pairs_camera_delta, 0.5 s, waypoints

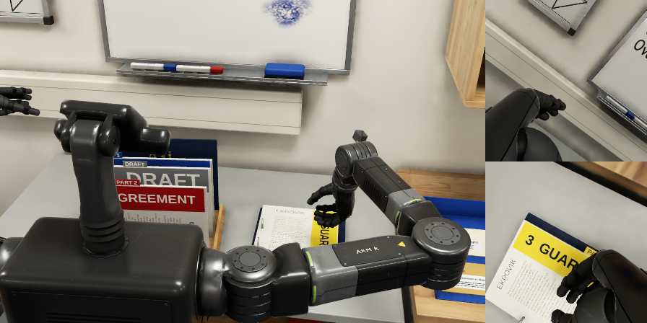R 180 107 1412, -69 29 66, 65 65 40, 16, tips 15 31 124, 21 62 125, 4 62 125, -13 63 121, -28 64 109. L -505 -141 1381, 86 4 52, 44 46 -77, 96, tips 15 12 123, 21 -106 124, 4 -106 125, -13 -107 122, -28 -104 102. Base. Camera 1823, -1 -86 -50

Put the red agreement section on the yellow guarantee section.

R: position x=-126 y=-53 z=-41 rotation rx=+15.5 ry=-14.2 rz=-24.6 grip=+1 thumb thumb_x=+0 thumb_y=+0 thumb_z=+0 index index_x=+0 index_y=+0 index_z=+0 middle middle_x=+0 middle_y=+0 middle_z=+0 ring ring_x=+0 ring_y=-1 ring_z=+0 little little_x=+0 little_y=+0 little_z=+0 | L: position x=+0 y=+0 z=+0 rotation rx=+0.0 ry=+0.0 rz=-0.1 | base forward=+0 left=+0 turn_left=+0.0
